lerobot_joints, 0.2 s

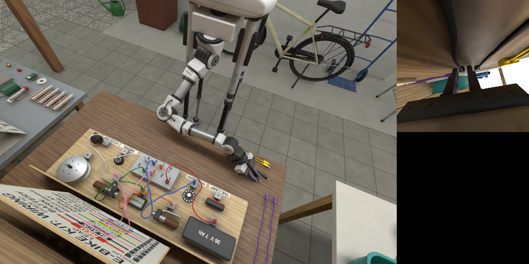R joints 23 57 -95 111 -132 43 11, 605 455 815, 14 81 -57, -98 17 0, 21. Torso joints 640. Base. Camera 1041 255 1658, -54 -16 -83, -41 91 9
{"j1.pos": 22.7, "j2.pos": 56.6, "j3.pos": -95.5, "j4.pos": 110.7, "j5.pos": -132.2, "j6.pos": 42.5, "j7.pos": 11.1, "grip.pos": 19, "t1.pos": 640.0, "forward.pos": 0.0, "left.pos": 0.0, "turn_left.pos": 0.0}

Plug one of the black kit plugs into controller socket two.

{"j1.pos": 22.6, "j2.pos": 56.7, "j3.pos": -95.5, "j4.pos": 110.5, "j5.pos": -132.1, "j6.pos": 42.6, "j7.pos": 11.1, "grip.pos": 0, "t1.pos": 639.9, "forward.pos": 0.1, "left.pos": 0.0, "turn_left.pos": 0.0}
